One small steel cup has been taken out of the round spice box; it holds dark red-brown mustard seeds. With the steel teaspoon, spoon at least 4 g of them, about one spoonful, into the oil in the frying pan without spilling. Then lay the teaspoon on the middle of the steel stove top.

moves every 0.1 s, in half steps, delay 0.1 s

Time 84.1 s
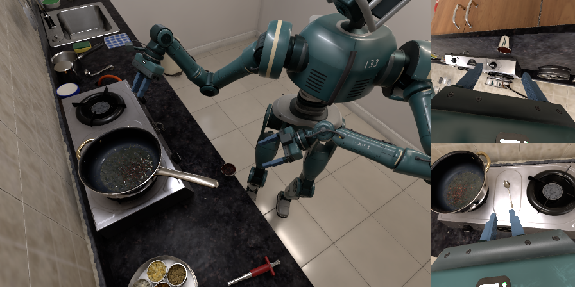C553 R435639413453574452428500570026e500660454 L548669368418558495506500400085e654624329

hold
hold
hold
hold
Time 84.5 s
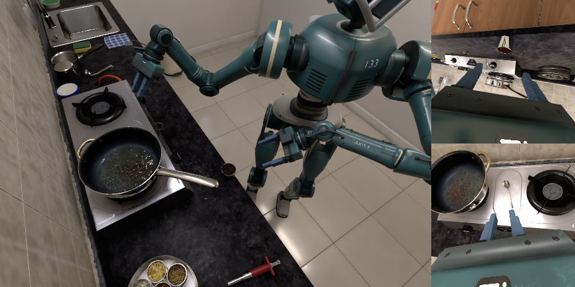C553 R435639413453574452428500570026e500660454 L548669368418558495506500400085e654624329

hold
hold
hold
hold
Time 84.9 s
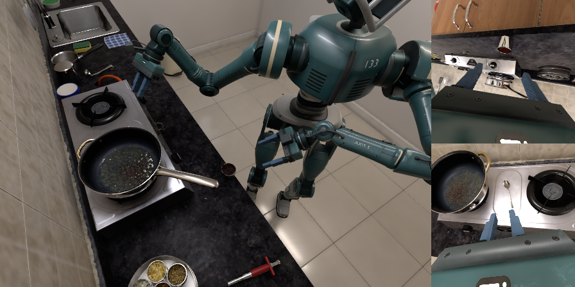C553 R435639413453574452428500570026e500660454 L548669368418558495506500400085e654624329

hold
hold
hold
hold
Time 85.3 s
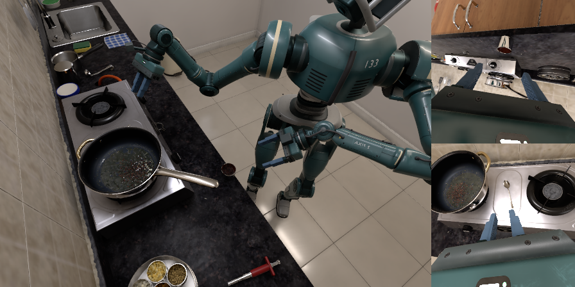C553 R435639413453574452428500570026e500660454 L548669368418558495506500400085e654624329

hold
hold
hold
hold
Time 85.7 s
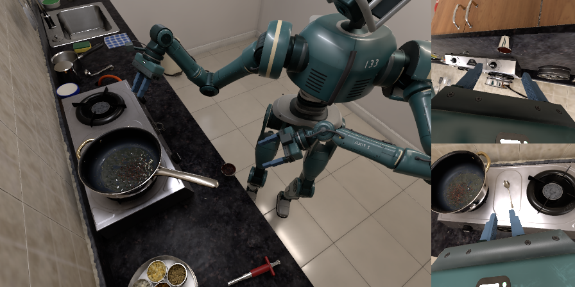C553 R435639413453574452428500570026e500660454 L548669368418558495506500400085e654624329

hold
hold
hold
hold
